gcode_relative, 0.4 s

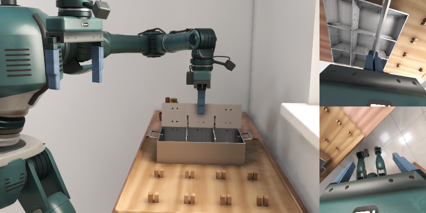R 354 -107 291, 0 0 -100, 0 -100 0, 110. L 378 390 149, 0 0 -100, 47 -88 0, 3. Base. Camera 936 -726 397, -52 83 -19, 85 53 0

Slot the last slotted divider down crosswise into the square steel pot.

T2 G91 G1 X-1.1 Y-1.4 Z-14.5 A0.0 B0.0 C0.0 S0.0
